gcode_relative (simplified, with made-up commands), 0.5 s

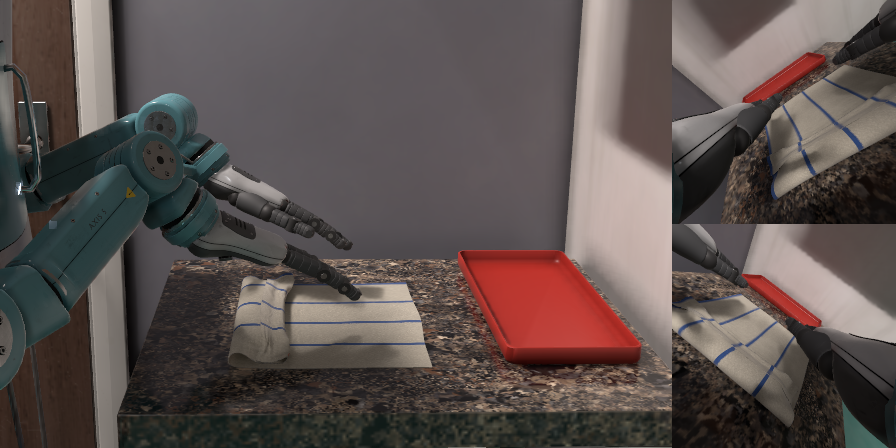R 387 69 111, 7 20 -98, 99 11 10, 30, tips 56 104 75, 26 144 97, 4 153 102. L 388 240 110, 10 -17 -98, -99 -7 -9, 30, tips 56 -104 75, 27 -144 97, 4 -154 102. Base. Camera 435 -1015 518, 3 96 -27, 100 -3 1

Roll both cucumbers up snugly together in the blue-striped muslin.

T1 G91 G1 X-55.7 Y39.9 Z-31.9 A16.2 B-7.1 C-0.4 S30.0
T2 G91 G1 X-54.6 Y-48.8 Z-32.0 A-15.1 B-10.4 C-0.2 S29.2
